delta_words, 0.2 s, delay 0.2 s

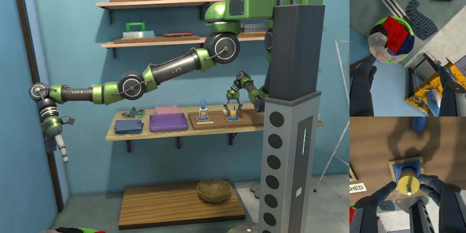R 378 586 1901, 2 100 1, 100 -2 1, 47, tips 0 -32 146, 12 31 147, -12 32 147. L -471 454 1011, 0 100 0, 66 0 -75, 126, tips 0 75 145, 12 -74 147, -12 -74 147. Base. Camera 676, -1 30 95, 100 4 0

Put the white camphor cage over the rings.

R up 6 tipaway 0 open 5t500495500i500505500m500504500 L right 0 tipaway 0 B500500500
